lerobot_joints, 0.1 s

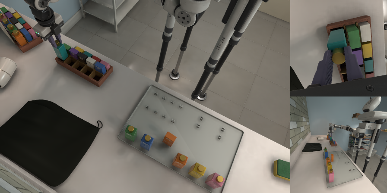R joints 80 99 -84 84 -82 97 -97, 691 -349 145, -1 0 -100, -98 -20 1, 21. Torso joints 631. Base. Camera 940 339 901, -37 -28 -89, -67 74 5
{"j1.pos": 80.4, "j2.pos": 98.8, "j3.pos": -83.8, "j4.pos": 84.1, "j5.pos": -81.7, "j6.pos": 97.3, "j7.pos": -96.7, "grip.pos": 19, "t1.pos": 631.0, "forward.pos": 0.0, "left.pos": 0.0, "turn_left.pos": 0.0}

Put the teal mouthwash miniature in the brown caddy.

{"j1.pos": 80.6, "j2.pos": 97.6, "j3.pos": -84.8, "j4.pos": 84.8, "j5.pos": -82.7, "j6.pos": 96.2, "j7.pos": -96.5, "grip.pos": 0, "t1.pos": 631.0, "forward.pos": 0.0, "left.pos": -0.2, "turn_left.pos": 0.0}
